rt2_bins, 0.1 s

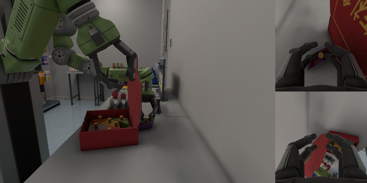R 541 -210 1029, 37 38 -85, -80 -33 -50, 24, tips 18 -20 146, 18 20 147, -18 20 147, -18 -20 146. L 570 50 821, 13 -75 -65, -99 -16 -1, 17, tips 18 16 146, 18 -17 146, -18 -17 146, -18 17 146. Base. Camera 654 -579 1083, -19 96 -23, 98 20 1

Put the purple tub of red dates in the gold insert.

0 128 128 128 128 128 128 207 128 128 128 128 128 128 128 128 128 128 128 128 128 128 128 128 128 128 236 128 126 128 128 129 128 128 129 128 128 127 128 128 128 128
